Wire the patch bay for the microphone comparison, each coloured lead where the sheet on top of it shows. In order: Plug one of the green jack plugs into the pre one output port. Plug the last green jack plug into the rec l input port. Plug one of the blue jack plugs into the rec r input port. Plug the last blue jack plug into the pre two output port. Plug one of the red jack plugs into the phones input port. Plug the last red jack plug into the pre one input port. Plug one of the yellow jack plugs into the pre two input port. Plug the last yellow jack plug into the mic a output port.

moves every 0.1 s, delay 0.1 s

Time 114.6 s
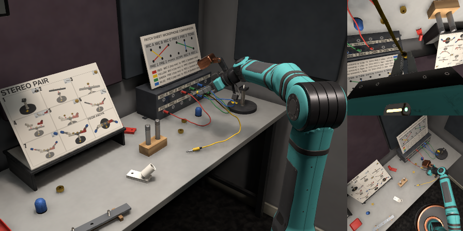C526 R527646601427558536456499410012

R478522562500513498500
R477535556500512499500
R479545551500511499500
R481552545500510500500
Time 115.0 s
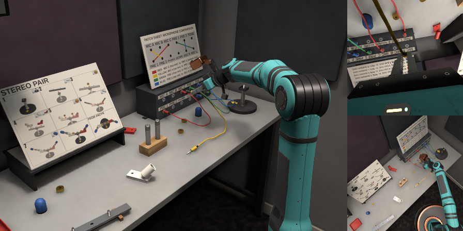C526 R520655621434560545444500417012

R483556541500509500500
R484555536500507500500
R483551533500506500500
R483543528
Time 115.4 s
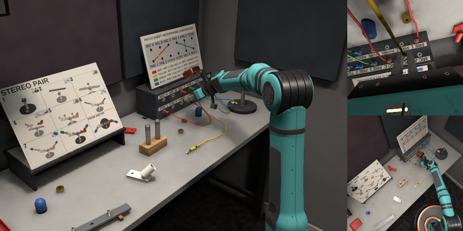C526 R514673635438561550436499423012

R483534523501503500500
R485524517
R489515511
R494508506
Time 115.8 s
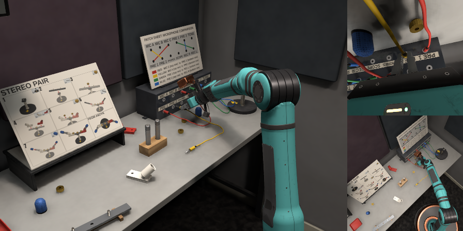C526 R508685643440560553434500425012

R498502502500500500500
R500500500
hold
hold
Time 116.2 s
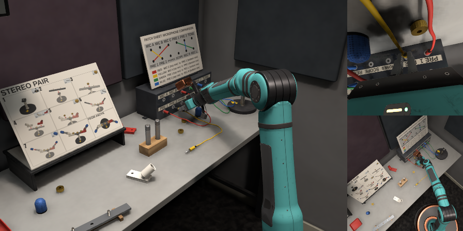C526 R507686644440561553434500425012

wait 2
R499498501
R497498503
R496498504
R495498504
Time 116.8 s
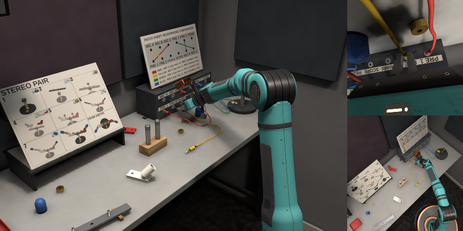C526 R506686645440561553434500425012

R496498504
R495498504
R495498504
R495498505
